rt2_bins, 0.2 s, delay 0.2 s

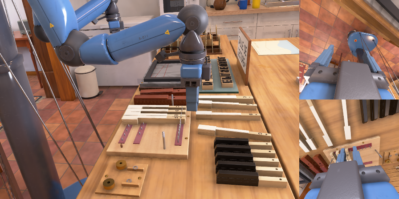R 467 -349 972, -1 1 -100, -43 -90 0, 24. L 300 300 1010, 0 0 -100, 0 -100 0, 94. Base. Camera 267 -950 1294, 12 89 -43, 98 -17 -9

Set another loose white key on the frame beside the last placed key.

0 151 116 119 129 129 123 189 128 128 128 128 128 128 0 128 128 128
